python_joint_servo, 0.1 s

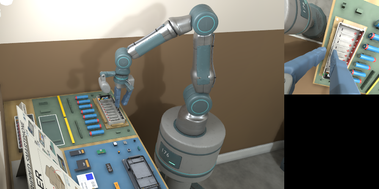R joints 40 4 126 0 50 72, 323 -244 55, 0 0 -100, 93 -37 0, 17. Torso joints 36. Base. Camera 1198 658 958, -63 -55 -55, -71 69 13
arm.servo_j([0.697, 0.064, 2.198, 0.002, 0.877, 1.254])
arm.gripper.move(0.017)
torso.move(0.036)
base.move(0.000, 0.000, 0.000)

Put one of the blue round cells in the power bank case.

arm.servo_j([0.735, 0.109, 2.128, 0.010, 0.886, 1.210])
arm.gripper.move(0.050)
